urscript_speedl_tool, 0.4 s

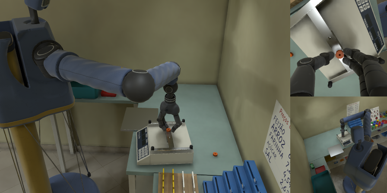R 128 917 1263, 1 100 0, -84 1 55, 24, tips 0 -24 176, 15 23 178, -15 23 178. Base. Camera 1048, 0 49 87, 100 1 0

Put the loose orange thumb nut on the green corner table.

speedl(in_tool([0.004, 0.002, 0.001, 0.00, 0.00, 1.79]), a=5)
rq_move(214)
set_thumb([0.000, 0.000, 0.000])
set_index([0.000, 0.000, 0.000])
set_middle([0.000, 0.000, 0.000])
set_base([0.000, 0.000, 0.000])
